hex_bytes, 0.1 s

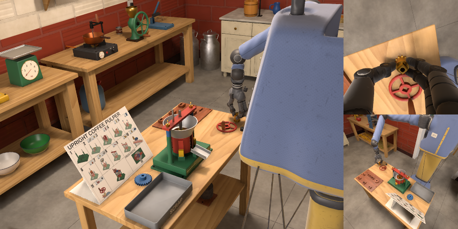R 324 1024 1873, 0 100 0, 57 0 -82, 20, tips 0 -21 175, 15 22 177, -15 21 177. Base. Camera 1057, -3 47 88, 100 6 0

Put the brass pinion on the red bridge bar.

7F77FF7D1800800800F66800800800800800800800800800800800800
